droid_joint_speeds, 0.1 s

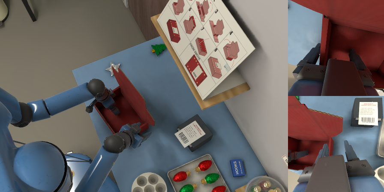R joints -15 -21 117 -10 -55 14, 446 -148 122, 67 4 -74, 7 -100 1, 52. L joints -20 1 88 0 -79 10, 453 84 15, 17 -5 -98, -16 -99 2, 93. Torso joints 775. Base. Camera 148 -522 1479, 28 32 -90, 71 -70 -3

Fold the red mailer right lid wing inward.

[0.88, -0.07, 0.06, 1.24, 0.28, -2.23, 0.44, 0.00, 0.00, 0.00, 0.00, 0.00, 0.00, 0.00, 0.000, 0.000, 0.000, 0.00]
